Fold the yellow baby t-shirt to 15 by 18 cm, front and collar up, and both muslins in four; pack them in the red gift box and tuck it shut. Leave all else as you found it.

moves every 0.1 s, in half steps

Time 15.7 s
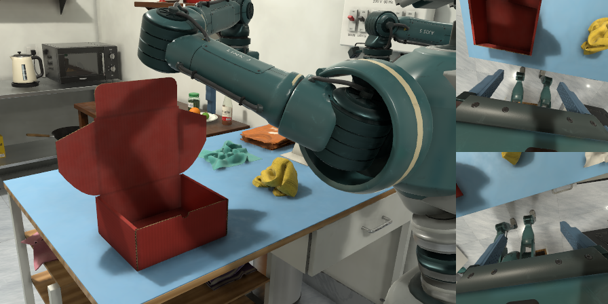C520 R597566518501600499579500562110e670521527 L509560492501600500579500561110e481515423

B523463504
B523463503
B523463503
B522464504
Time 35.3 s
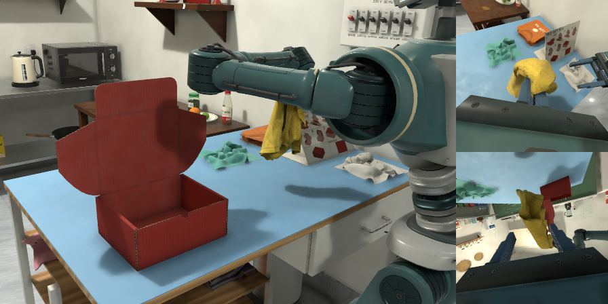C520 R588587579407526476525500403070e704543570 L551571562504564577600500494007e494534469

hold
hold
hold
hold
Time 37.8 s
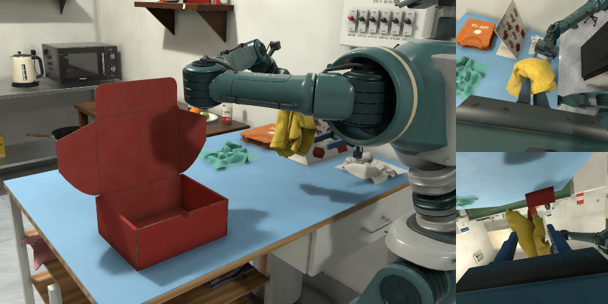C520 R581607575414517453548500412060e685554580 L551568562557564551566500425007e492540464

hold
hold
hold
hold
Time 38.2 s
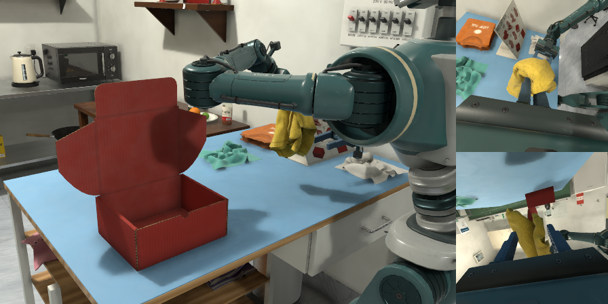C520 R581607575414517453548500412060e685554580 L551568562557564551567500425007e492540464

hold
hold
hold
hold
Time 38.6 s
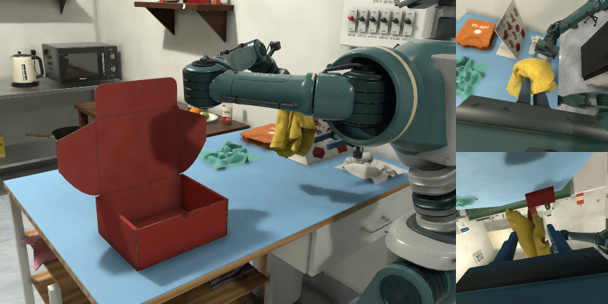C520 R581607575414517453548500412060e685554580 L551568562557564551567500425007e492540464

hold
R492508509500500500520
R481516518e471506512
R467524524500498500500
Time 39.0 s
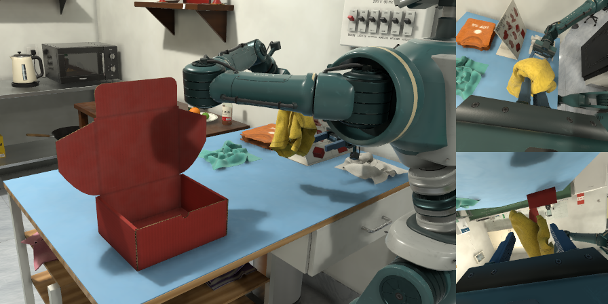C520 R578609578414518453548500412076e682555582 L551568562557564551567500425007e492540464

R458526527
R457526522
R458522516500498500500
R460518507
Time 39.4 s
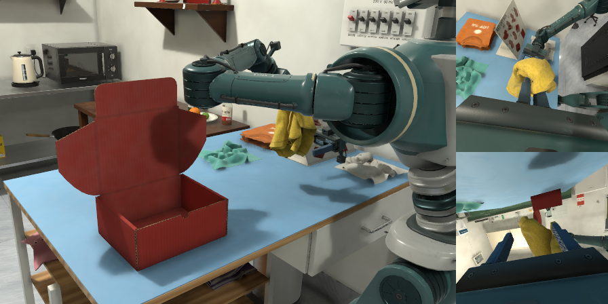C520 R570614582414518451550500413080e671560584 L551568562557564551567500425007e492540464

R462514499
R462510492
R458508484
R453506476
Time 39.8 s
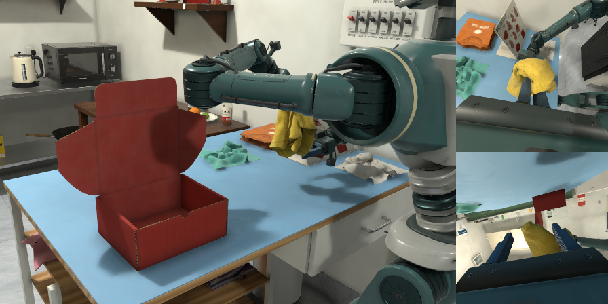C520 R559617580415518451550500413080e663563585 L551568562557564551567500425007e492540464

R453504473e466508501
R461502476e470504502
R472502481e481504499
R486500488e490502501
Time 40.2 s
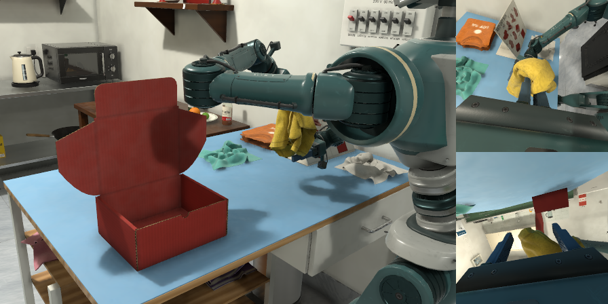C520 R552617576415518451550500413080e657564585 L551568562557564551567500425007e492540464

R495500497499500502500 L500500500
R500500500
hold
hold
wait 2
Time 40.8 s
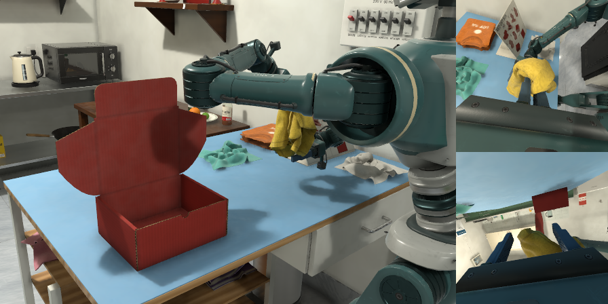C520 R552617575415517451550500413080e657565585 L551568562557564551567500425007e492540464

R497496501500500500460
R494492501500500500460
R496494499500500500460
R498498499500500500460
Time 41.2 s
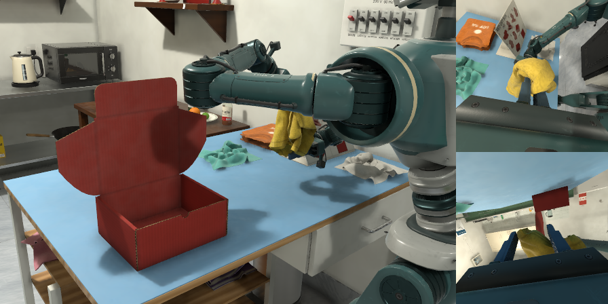C520 R551616575415517451550500413060e656564585 L551568562557564551567500425007e492540464

R500500500500500500490
R500500500500500500490
R500500500500500500490
R500500500500500500490
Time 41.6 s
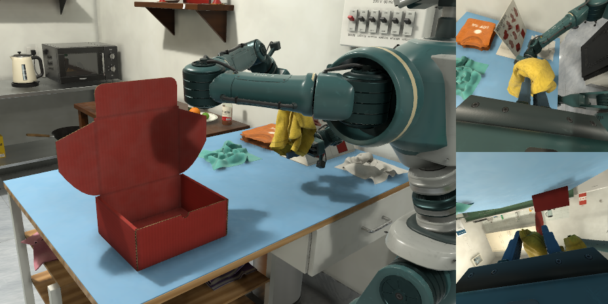C520 R551616575415517451550500413036e656564585 L551568562557564551567500425007e492540464

R500500500500500500490
R500500500500500500490
R500500500500500500490
R500500500500500500490
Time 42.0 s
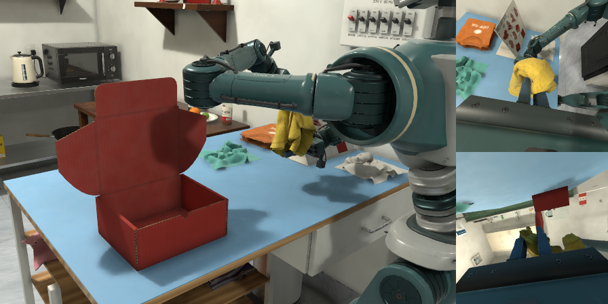C520 R551616575414517451550500413016e656564585 L551568562557564551567500425007e492540464

R500500500500500500490
R500500500500500500492
R500500500500500500495
hold
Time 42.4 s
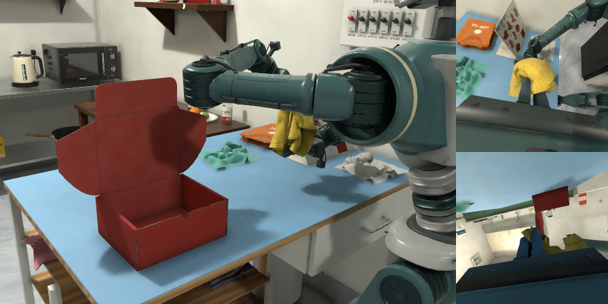C520 R551616575414517451550500413003e656564585 L551568562557564551567500425007e492540464

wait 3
R500500500500500500490
hold
R506496502501500498500 L498500499
R516488506502500497500 L497498498
R527474510504500493500 L494494494500498500500
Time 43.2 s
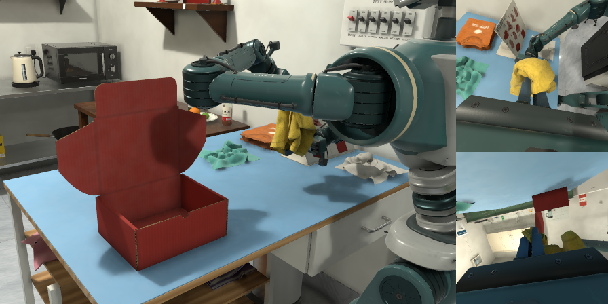C520 R553614576415519451550500413003e658563585 L550568562557564551567499426007e492540464

R536464514506502492500 L492494490500496500500e494488487
R542460513504502491500 L491494489
R540458512504500491500 L488494489500498500500
R538458511507500490500 L488494489500496500500
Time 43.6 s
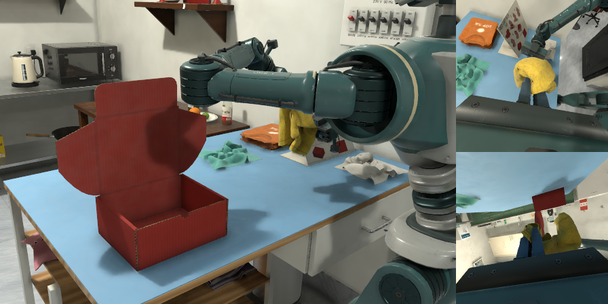C520 R562605579416527454548500412003e668552586 L548566560556564552569499427007e491539461

R535454509507500490500 L488494489
R532452507504500491500 L487496487502498501500
R530452505504500491500 L487498487500498500500
R527454503507500490500 L486500486500498500500
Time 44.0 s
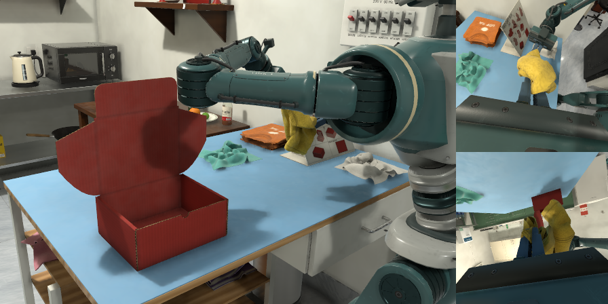C520 R569595580418535455548500412003e676542585 L545565557554564554570500429007e490538457

R525452502508500488500 L487500484500498500500
R523450501506502487500 L487500484500498500500
R523448501506502487500 L486500486500498500500
R523448501507502486500e530470484 L485500483
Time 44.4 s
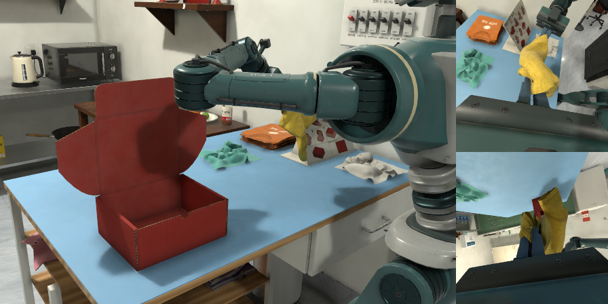C520 R574583581421545459546500411003e683533583 L542566553553564555572500430007e489539453

R523448498507502486500e530480484 L483500482500498500500e499498476
R521446497506502487500e514492490 L483498482e497494476
R519442496506500487500e520480487 L483498482500498500500e499496476
R515450496505502489500e515480488 L485502483
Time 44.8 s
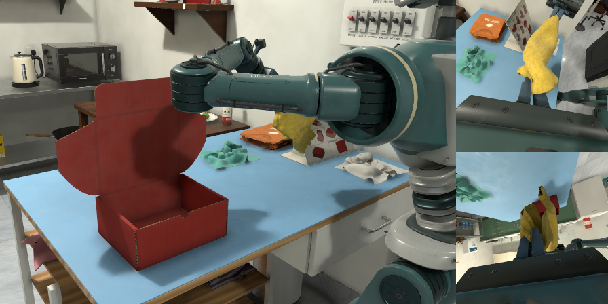C520 R579571580425555462545501411003e689529579 L538565549552564556573500431007e488538447

R508462496503502492500 L487500487
R504478498502500494500 L491500492
R503492499501500498500
hold
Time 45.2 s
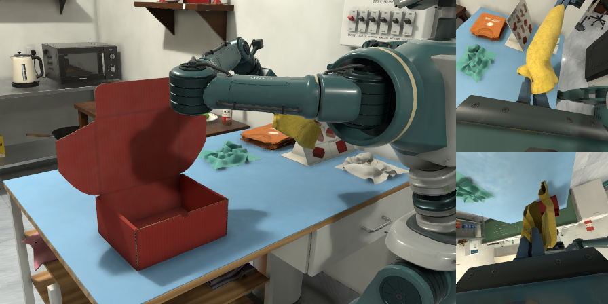C520 R580567580427558464545500411003e691526578 L537566548553564556573500431007e488539445

hold
hold
hold
hold
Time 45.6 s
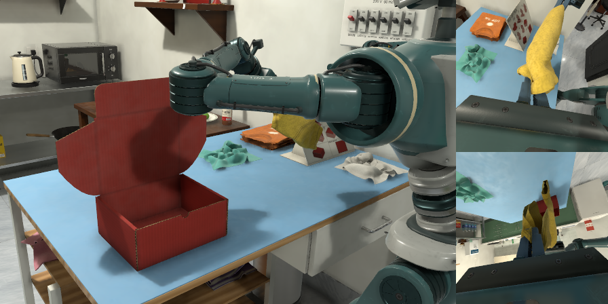C520 R580567580427557464545500411003e691527578 L537566548553564556573500431007e488539445

hold
hold
hold
hold
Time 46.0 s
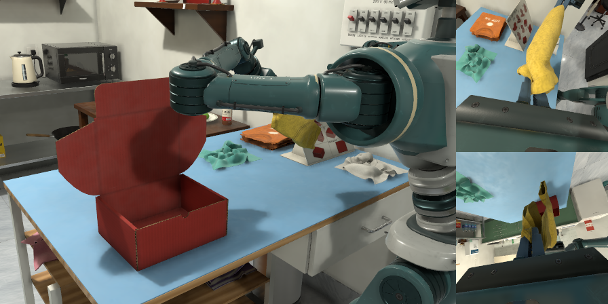C520 R580567580427557463545500411003e691527578 L537566548553564556573500431007e488539445

hold
hold
hold
hold
hold
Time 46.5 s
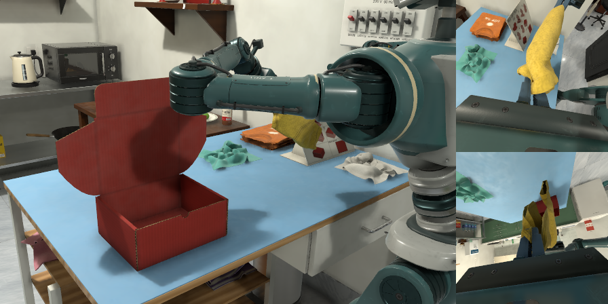C520 R580567580427557463545500411003e691527578 L537566548553564556573500431007e488539445

R494514506501500498500 L494514506499500502500
R488528511 L488530511495500504500
R485544516501500496500 L484546513491500506500
R483556518502500494500 L481556514492500509500
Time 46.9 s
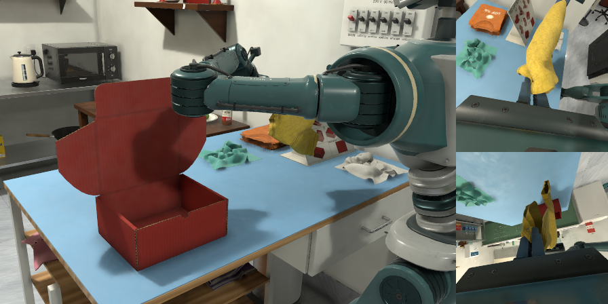C520 R577575582428560464545500411003e687527580 L534573550550569553573500431007e488540447

R486560514503500495500 L481560511492500509500
R488560511503500495500 L483560508490498508500e503508517
R493558507503500495500 L488558504490498508500e503504517
R495558504503500495500 L492558502491500511500e503506517
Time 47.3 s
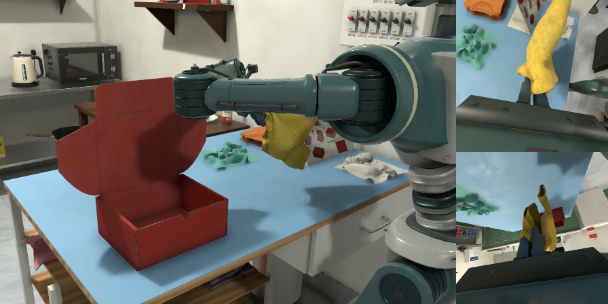C520 R575586584431563465545500411003e681529583 L531585552546574548573499432007e489543451

R497556505502502494500 L491558499491500511500e503510517
R498554503502502494500 L494554498492500509500e503508514
R500552500503500495500 L495552497492500509500
R502552497503500495500 L496552495493500507500
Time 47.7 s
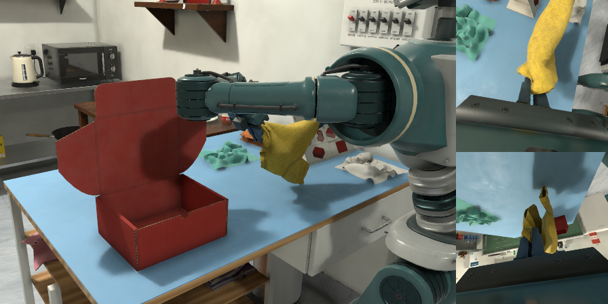C520 R574599585433566466545500411003e677532585 L530597551540581543573500431007e489545454

R507552493503500495500 L503552488494500506500
R513554484504500493500 L509552479495500504500
R518552476503500492500 L515550474495500504500
R523550472502500494500 L518550469495500504500
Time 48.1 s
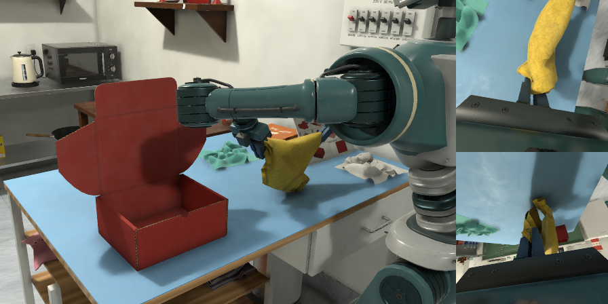C520 R578612581437571468545500411003e675535585 L532610546537584539573500431007e490549454

R527548467503500495500e515522496 L520546466497500505500e499508490
R528546466503500495500e519528496 L523546462495500504500e498502489
R527542467503500495500e517520497 L523544462495500504500
R527542467502500494500e512516493 L522542464495500504500
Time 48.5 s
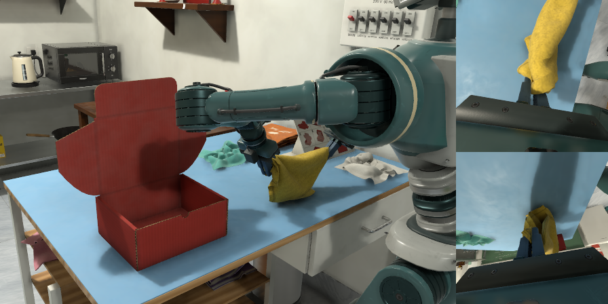C520 R584622573440574470545500411003e679540585 L537621538534587536573500432007e489550452

R527538467502500494500e513516494 L522540464495500504500
R527536467503500495500e513518494 L522538464
R528536466503500495500e514522493 L524538463496500502500
R529534464501500496500e520520492 L525536459495500504500
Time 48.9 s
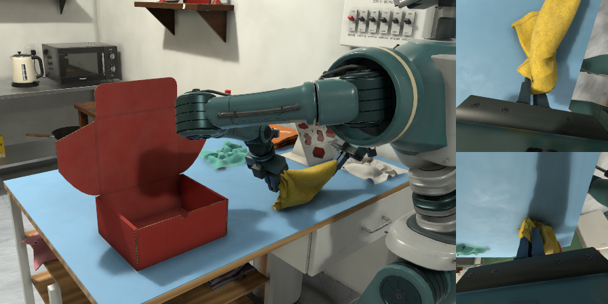C520 R589629566443576471545500411003e682544583 L542628531533588534573499432007e490553450

R532532463501500496500e518520491 L525534459497500505500
R530530462502500497500e516518491 L525534459495500504500
R523522469502500497500e514514493 L521524468495500504500
R517516478e513516492 L515516477
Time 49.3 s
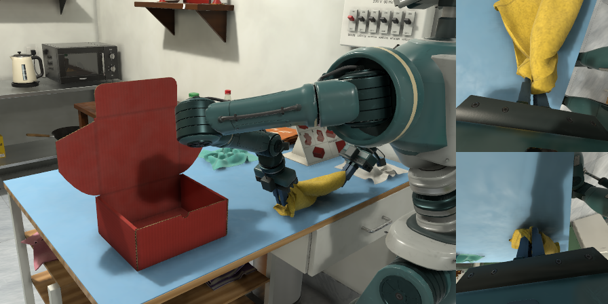C520 R595635559445578472545500411003e685548581 L547635522529590531573500432007e490556448

R511508488 L509508487
hold
R500500500
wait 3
L500500500500500500533
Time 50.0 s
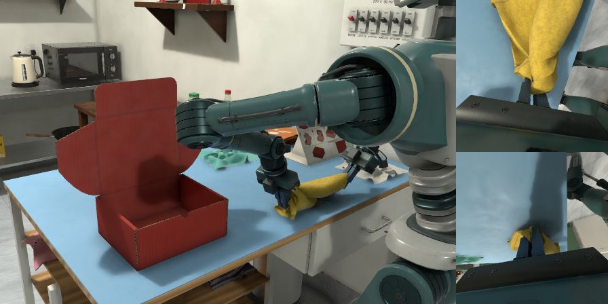C520 R596636557445578472545500411003e686549581 L548636521529591531573500432007e490557448

hold
hold
hold
hold
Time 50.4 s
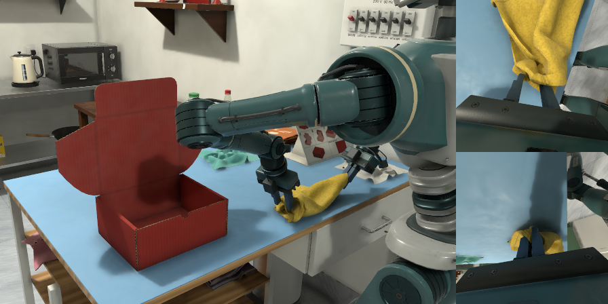C520 R596636557445578472545500411003e686549581 L548636521529591531573500432038e490557448

hold
hold
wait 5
L490482493499498502500
L481462485496496502500
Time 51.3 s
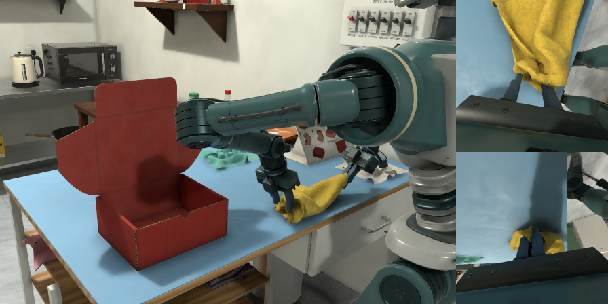C520 R596636557445578472545500411003e686549581 L548635520529591531573500432040e490556447

L478446483494492501500
L477440485492488502500
L484450494489484502500
L493464510486478503500
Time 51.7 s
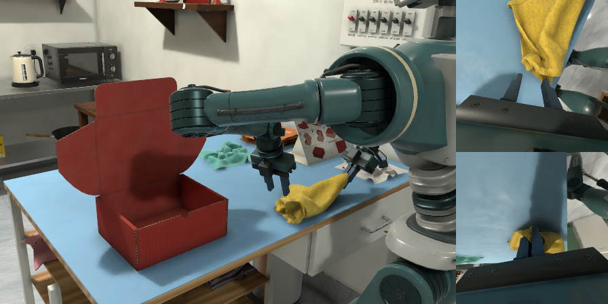C520 R596636557445578472545500411003e686549581 L543624517525593528578498438040e488549442

L499472531486474503500
L502476547483472503500
L505480558483472503500
L505484565486472503500
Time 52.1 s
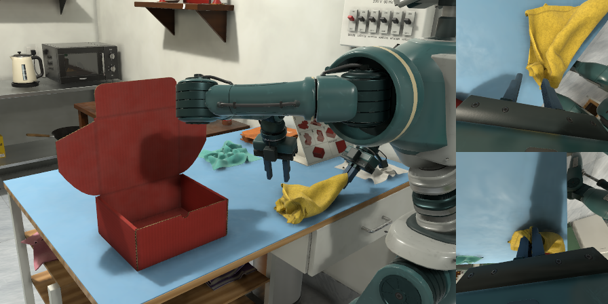C520 R596636557445579472545500411003e686549581 L543617527517596520590493458040e490547456

L505488565486472503500
L506492564485472504500
L506498559487472506500e530492570
L505500554489470505500e530492560
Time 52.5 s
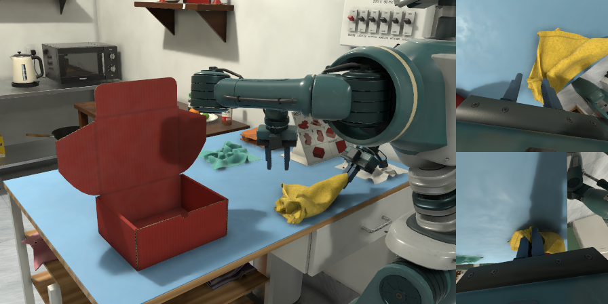C520 R596636557445579472545500411003e686549581 L544615539512598513597492476040e496545473

L504502548492470504500e530494553
L504502548492470504500e532502550
L504504548492470504500e535502549
L507508548492470504500
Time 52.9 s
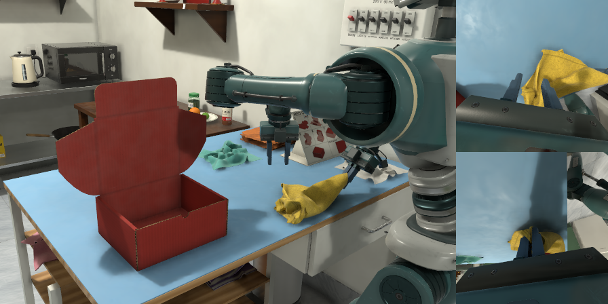C520 R596636557445579472545500411003e687549581 L545616552505600507600495503040e504545485

L505510547491470506500
L506512545491470506500
L505510537495476504500
L502508526498482503500
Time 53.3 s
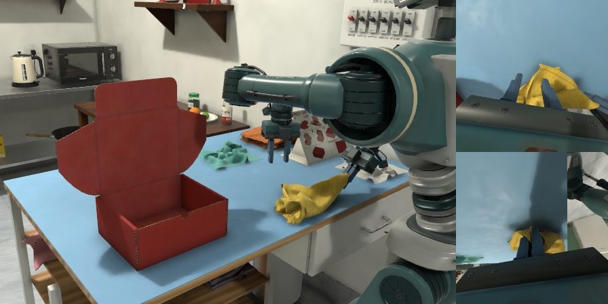C520 R596636557445579472545500411003e687549581 L546618560501600501597499523040e513547495

L501506513
hold
L500500500500500500500
hold
L502500501
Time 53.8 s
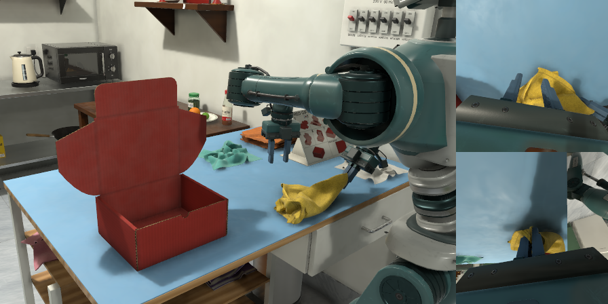C520 R596636557445578472545500411003e687549581 L547619563500600500596500529040e515547496

L505510503500494500500
L509522504500488500500
L516534506500484500500
L520542506500478500500
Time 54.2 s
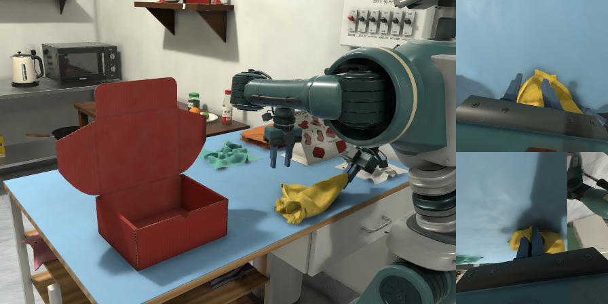C520 R596636557445579472545500411003e687549581 L549625564500600500592500538040e517550498

L518548505500476500500
L512548503500478500500
L509548501500484500500e517522507
L506548502500492500500e517520507
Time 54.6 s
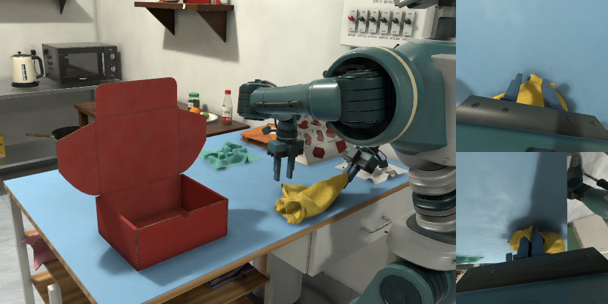C520 R596636557445578472545500411003e687549581 L552636564500600499586501551040e521556500

L506538502503496499500
L503528499
L500514500500500500500
hold
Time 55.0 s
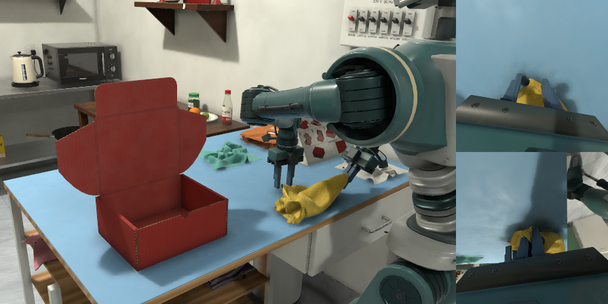C520 R596636557445579472545500411003e687549581 L553641564500600500585500552040e523560500

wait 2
L500500500
L500504500
L500506500
L500506500
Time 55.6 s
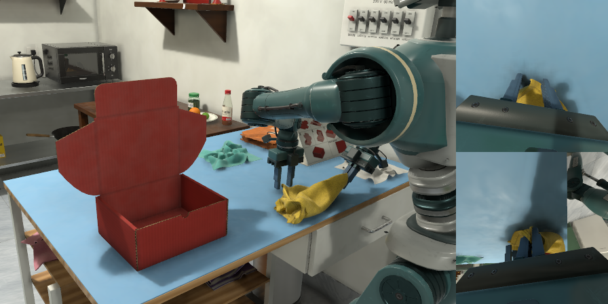C520 R596636557445578472545500411003e687549581 L553642564500600500585500552040e523560500

L500504500
L500504500
L500504500
hold
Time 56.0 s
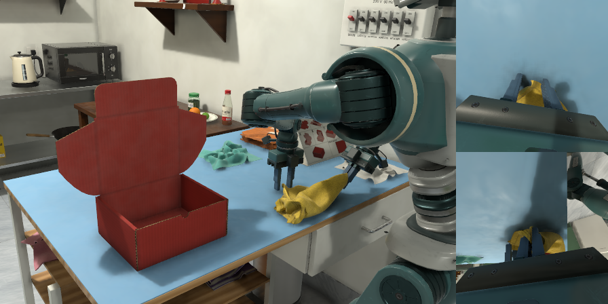C520 R596636557445578472545500411003e687549581 L553643564500600500585500552040e524561500

hold
hold
L500500500500500500460
hold
hold
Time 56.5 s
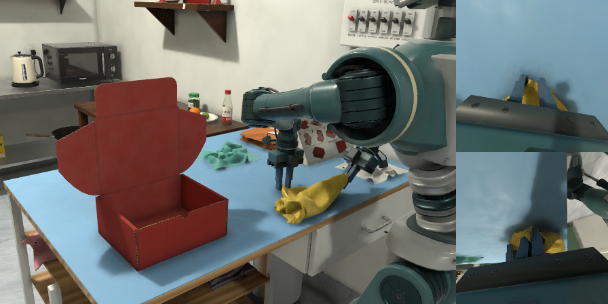C520 R596636557445578472545500411003e687549581 L553643564500600500585500552027e524561500

hold
L500502500
L500504500
L500504500
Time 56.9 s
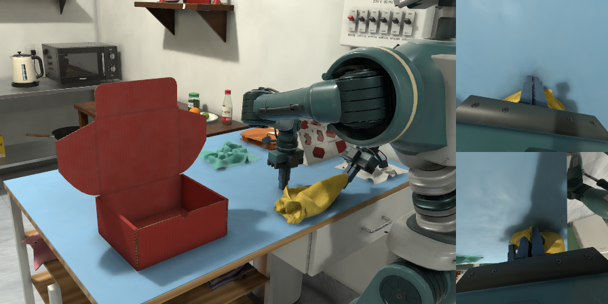C520 R596636557445578472545500411003e687549581 L553643564500600500585500552003e524561500

L500504500
hold
L500504500
hold
hold
L500506500
hold
L500504500
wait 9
R501488503504498498500 L496484495500494500500
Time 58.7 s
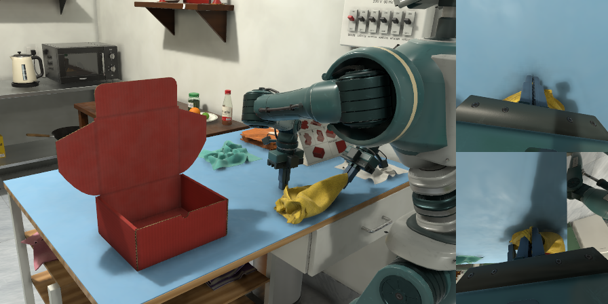C520 R596636557445579472546500411003e687549581 L553643564500600500585500553003e524561500

R499472504507496493500 L491462492500490500500
R498454506511492491500 L489438488500486500500
R499444509512488489500 L488424482500484500500
R498440511513488487500 L488418482500482500500e467452485
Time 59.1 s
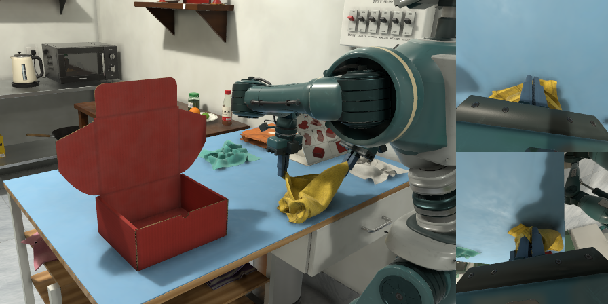C520 R596625559453585475552504414003e688545581 L550628561500600500579500562003e517554497

R497442512513488487500 L491420482500480500500e471450486
R496442514513488487500 L495424482500480500500e473454482
R496442514513488487500 L497426483500482500500
R494444516515488488500 L498430484498482499500
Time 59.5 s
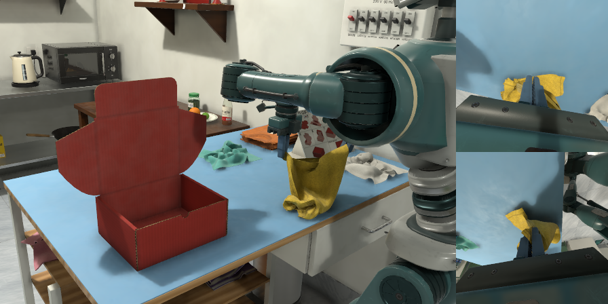C520 R596614562462590480559507419003e686540582 L549613558500600501570500572003e511544494

R493444517514486490500e478466507 L500432486500480500500
R492444519513482492500e481470507 L504436486501480498500
R491446521513478494500e485476504 L509438489502480497500
R488446526514474497500e488476504 L512442489505480496500
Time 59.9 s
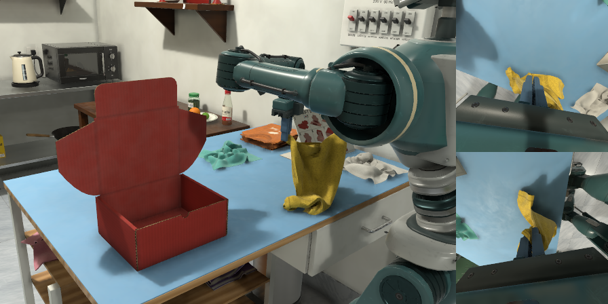C520 R594600567471595486572512431003e682533583 L550597555501600502556498583003e508537491

R486444529514470500500e486476503 L514442486505480496500
R485444531513470502500 L517442482506478494500
R482444534513470502500 L519444482506478494500
R481446536514470500500 L519446482505478496500
